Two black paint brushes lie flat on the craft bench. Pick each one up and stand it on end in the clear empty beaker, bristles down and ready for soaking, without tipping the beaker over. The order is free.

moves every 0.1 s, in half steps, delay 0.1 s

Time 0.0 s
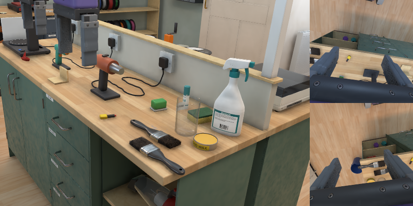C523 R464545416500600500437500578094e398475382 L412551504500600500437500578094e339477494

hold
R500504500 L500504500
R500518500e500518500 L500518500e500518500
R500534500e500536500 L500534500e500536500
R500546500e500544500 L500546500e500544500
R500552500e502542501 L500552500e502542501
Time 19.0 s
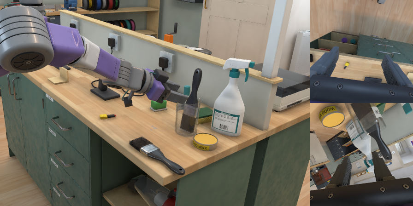C523 R526589485579541546464471589046e442534403 L412572504500600500437500578094e339499494

R489518453501522529500
R490518454503524530500
R492522455503524530500
R492524455503522530500
R494524456503522530500e502502489
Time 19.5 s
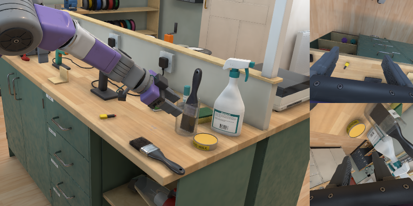C523 R523595471572563529496462592046e437525403 L412572504500600500437500578094e339499494

R495526457503524530500
R495530462503524530500
R496530465503522530500
R496530465503522530500
R496530467503524530500
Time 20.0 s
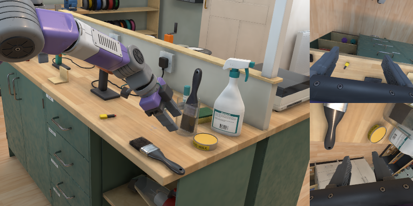C523 R522602462558579518524462589046e439528401 L412572504500600500437500578094e339499494

R497532470503524530500
R498532473504522528500
R499534474504522528500
R499536478503522530500
R499536483503522530500
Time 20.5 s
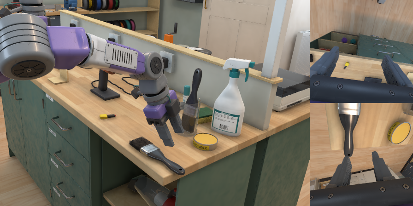C523 R521611454537592510552470580046e444536400 L412572504500600500437500578094e339499494

R499536486502524527500
R498536487502522527500
R500534493502520524500
R499532497502514520500
R500532500502510513500
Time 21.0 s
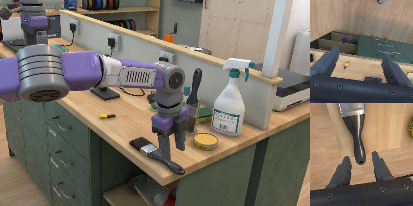C523 R520621451512599508574486566046e449554409 L412572504500600500437500578094e339499494

R500526500500506507500
R500512500
hold
hold
hold
R503516499
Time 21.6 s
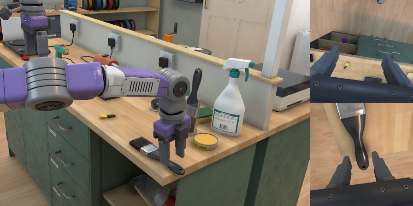C523 R520625451509599508576488564046e449558412 L412572504500600500437500578094e339499494

R504532500
R503534502
R502524501
R500512500
hold
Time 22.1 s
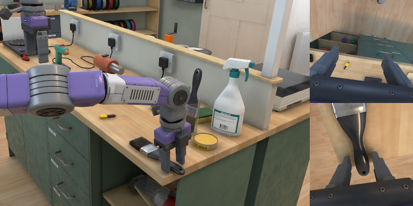C523 R521631451509599508576488564046e449562413 L412572504500600500437500578094e339499494

hold
R499504502500500500460
R500504500500500500460
R500504500500500500460
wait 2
R501502503500500500465
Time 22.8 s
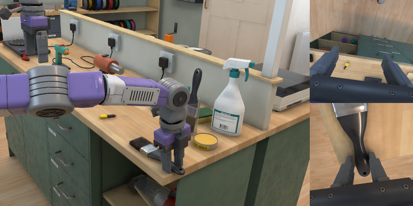C523 R521631451509599508576488564031e450563413 L412572504500600500437500578094e339499494

hold
hold
R500498500
R498478499
R498454499501500498500
R497432501501494491500
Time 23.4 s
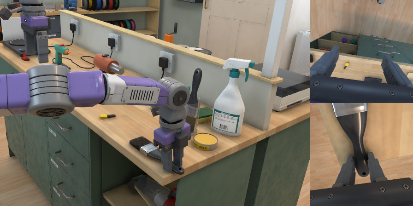C523 R521628451509599507576488564030e449559412 L412572504500600500437500578094e339499494

R498420503500486484500
R500420507502482478500
R502428513502478473500
R503430518500476472500
R504432521499476471500
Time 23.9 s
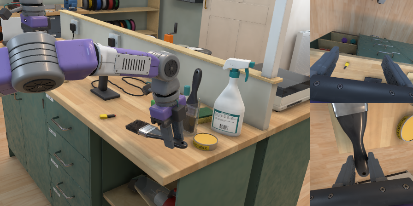C523 R521610452525596510564476573030e446543403 L412572504500600500437500578094e339499494

R507434523500478469500
R506434525501478471500
R506436529500476472500
R507438530500476472500e477462495
R507438535501476471500e478464498
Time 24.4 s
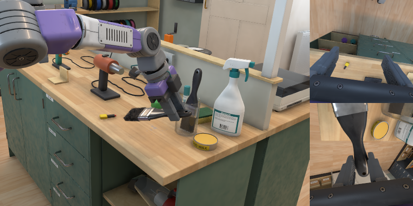C523 R523590460550585519534461586030e439527398 L412572504500600500437500578094e339499494

R507440535500476469500e481472496
R506444536500478469500
R508446537501478471500
R508448540501476471500
R510450541501476471500
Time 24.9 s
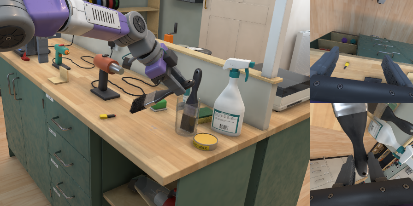C523 R525574470566568532502455590030e434521398 L412572504500600500437500578094e339499494

R509452543499476471500
R507454542499476471500
R509456543501476471500
R509460543501478471500
R509464543500478469500
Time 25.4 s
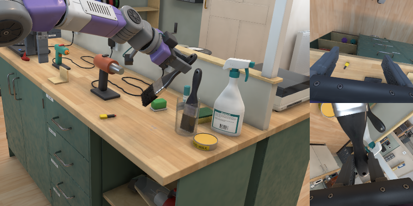C523 R527561482573548549469460586030e434521400 L412572504500600500437500578094e339499494

R510468541500476469500
R510470541501476471500
R513474541501476471500
R513476541500476469500
R512480538500478469500
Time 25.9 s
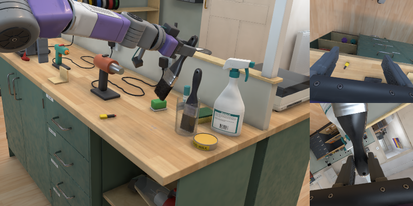C523 R530553494571527565441473576030e439528401 L412572504500600500437500578094e339499494

R512482535501478471500
R513484533501476471500
R512490531500478472500
R511496528499480474500
R512500526501484479500
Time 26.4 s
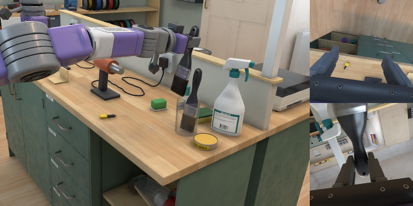C523 R533549502561510578422490562030e445541402 L412572504500600500437500578094e339499494

R512504523501490487500
R508504514500496493500
hold
hold
R500524500500500500500
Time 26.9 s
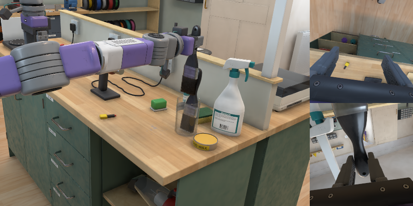C523 R535550507555504583417500555030e447548407 L412572504500600500437500578094e339499494

R502552501498500499500
R503574502497500501500
R504584505495500504500
R505590508494500506500
R505588508492500505500
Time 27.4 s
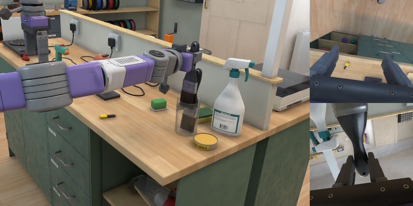C523 R536565507555506583417500556030e450558406 L412572504500600500437500578094e339499494

R506578506494500506500
R504562505495500504500
R501544503496500502500
R501530503
R500516500
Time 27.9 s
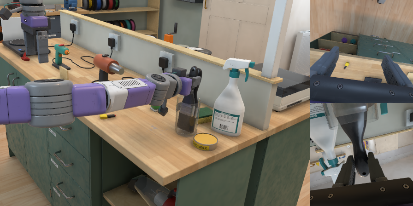C523 R537584509555513583417499555030e450568410 L412572504500600500437500578094e339499494

hold
hold
hold
R500498500500500500516
hold
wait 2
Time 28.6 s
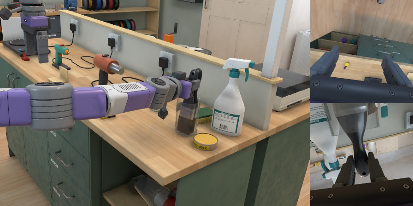C523 R537586509555513583417499556033e450569410 L412572504500600500437500578094e339499494

hold
hold
R493500489
R479496466
R467486443499500502516
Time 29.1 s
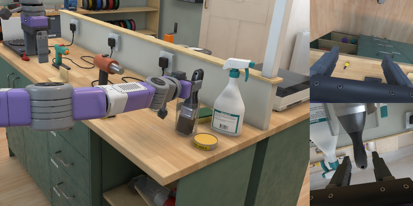C523 R536586507555513582417499556046e451569404 L412572504500600500437500578094e339499494

R455478431
R450472428500498500532
R452468429
R460468438500500500540e482484421
R470474454500500500527
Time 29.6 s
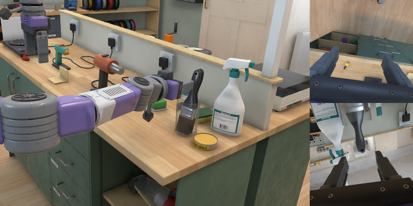C523 R524579488555513583417499555075e448564377 L412572504500600500437500578094e339499494

R480484471
hold
R498498499
hold
hold
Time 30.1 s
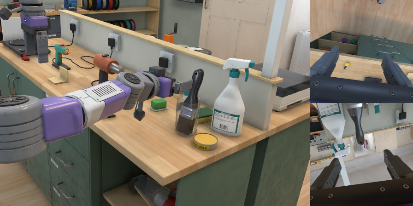C523 R520576483555513583417499555094e447562372 L412572504500600500437500578094e339499494

hold
hold
hold
hold
hold
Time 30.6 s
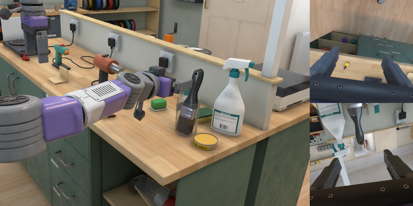C523 R520576483555513583417499555094e447562372 L412572504500600500437500578094e339499494

hold
hold
hold
hold
hold
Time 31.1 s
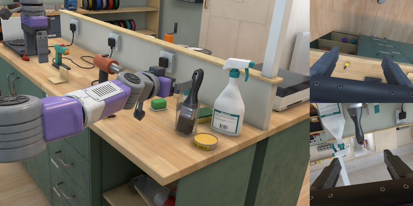C523 R520576483555513583417499555094e447562372 L412572504500600500437500578094e339499494

done
